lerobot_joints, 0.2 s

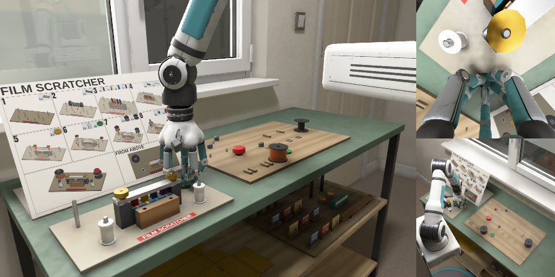R joints -52 53 100 0 27 40, 382 416 789, 0 0 -100, 98 21 0, 16, tips 0 -13 143, 17 -7 146, 10 14 145, -11 14 145, -19 -8 146. Torso joints 734. Base. Camera -280 626 1103, 88 -37 -29, -39 -92 -2
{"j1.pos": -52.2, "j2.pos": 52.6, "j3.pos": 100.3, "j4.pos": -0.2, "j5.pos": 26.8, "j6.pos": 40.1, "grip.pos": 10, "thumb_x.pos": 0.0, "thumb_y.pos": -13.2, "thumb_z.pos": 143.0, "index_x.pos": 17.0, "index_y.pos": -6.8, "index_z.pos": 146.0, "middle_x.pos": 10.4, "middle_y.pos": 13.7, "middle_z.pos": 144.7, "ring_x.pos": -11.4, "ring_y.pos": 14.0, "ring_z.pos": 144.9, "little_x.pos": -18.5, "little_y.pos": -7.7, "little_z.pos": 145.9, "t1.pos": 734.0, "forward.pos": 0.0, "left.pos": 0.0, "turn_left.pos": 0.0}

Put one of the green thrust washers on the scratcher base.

{"j1.pos": -52.2, "j2.pos": 52.5, "j3.pos": 100.5, "j4.pos": -0.3, "j5.pos": 26.7, "j6.pos": 40.1, "grip.pos": 24, "thumb_x.pos": 0.0, "thumb_y.pos": -29.2, "thumb_z.pos": 147.0, "index_x.pos": 27.0, "index_y.pos": -8.8, "index_z.pos": 147.0, "middle_x.pos": 17.4, "middle_y.pos": 23.7, "middle_z.pos": 146.7, "ring_x.pos": -17.3, "ring_y.pos": 23.1, "ring_z.pos": 146.9, "little_x.pos": -27.5, "little_y.pos": -8.7, "little_z.pos": 146.9, "t1.pos": 734.0, "forward.pos": -0.1, "left.pos": -0.2, "turn_left.pos": 0.0}
